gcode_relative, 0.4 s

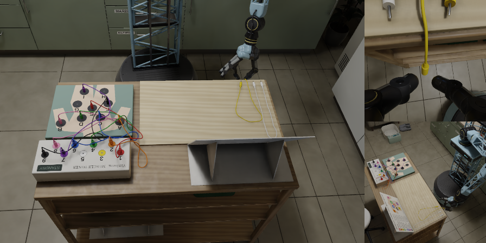R 561 373 756, 40 -17 -90, -29 -96 5, 19, tips 0 -22 176, 30 109 168, 0 20 178, -30 112 167. Base. Camera 1691 -246 1970, -58 16 -80, 19 98 6

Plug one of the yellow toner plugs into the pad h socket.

G91 G1 X16.8 Y-2.0 Z15.5 A0.0 B0.0 C0.0 S19.6
M100 (index) 0.0 9.8 -6.5
M100 (ring) 0.0 5.5 -5.7
